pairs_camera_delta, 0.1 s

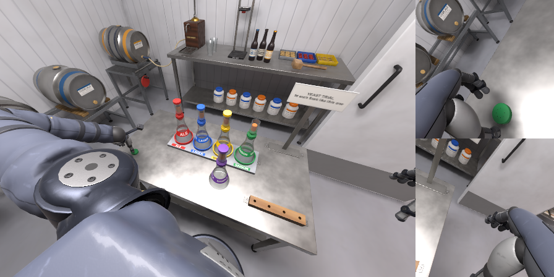R 468 137 336, 0 66 75, 63 -58 52, 96, tips 15 -12 123, 21 106 124, 4 106 125, -13 107 122, -28 104 102. L -437 46 785, 0 66 75, 61 60 -53, 56, tips 15 -11 124, 24 -82 125, 7 -82 126, -10 -40 66, -21 -39 59. Head 39 48. Camera 685, 0 -66 -75

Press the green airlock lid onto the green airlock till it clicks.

R: position x=+0 y=+0 z=+0 | L: position x=+1 y=+11 z=+14 grip=-1 thumb thumb_x=+0 thumb_y=-1 thumb_z=+0 index index_x=+0 index_y=+0 index_z=+0 middle middle_x=+0 middle_y=+1 middle_z=+0 ring ring_x=+0 ring_y=+0 ring_z=+0 little little_x=-1 little_y=+0 little_z=+0 | head pan=+0.1 tilt=+0.0
